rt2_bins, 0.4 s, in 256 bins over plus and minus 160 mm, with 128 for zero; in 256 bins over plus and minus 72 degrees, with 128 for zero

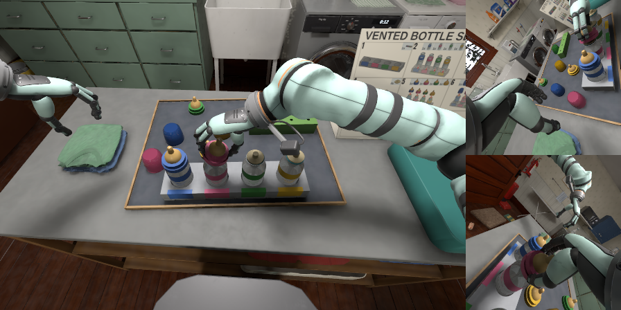R 407 56 160, 0 25 -97, 0 97 25, 44, tips 13 12 104, 19 68 105, 4 69 105. L 421 324 215, 0 0 -100, -82 58 0, 46, tips 12 -10 105, 18 -68 105, 3 -69 105. Base. Head 3 45. Camera 153 5 493, 59 4 -81, 6 -100 -1

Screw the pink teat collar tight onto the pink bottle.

0 127 131 121 128 128 128 162 128 128 128 128 128 128 128 128 128 128 129 128 128 128 128 108 128 128 128 128 128 128 128 128 128 128 128 128 128 128
